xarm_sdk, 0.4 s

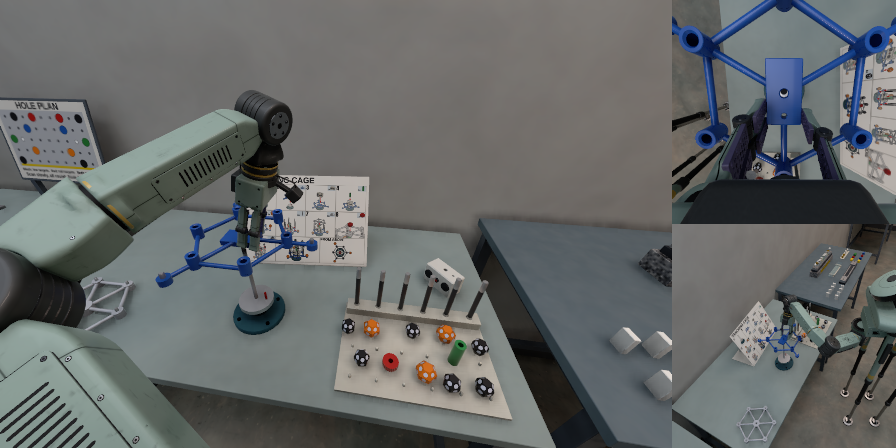R 711 43 263, 9 23 -97, 92 -39 -1, 44. Base. Camera 243 -22 579, 81 -21 -55, -25 -97 0
arm.set_servo_cartesian([711.3, 42.6, 263.2, -179.7, -14.6, 67.0])
arm.set_gripper_position(309)
base.move(0.0, 0.0, 0.0)

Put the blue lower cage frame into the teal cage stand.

arm.set_servo_cartesian([711.1, 44.7, 250.2, -179.9, -14.6, 66.3])
arm.set_gripper_position(241)
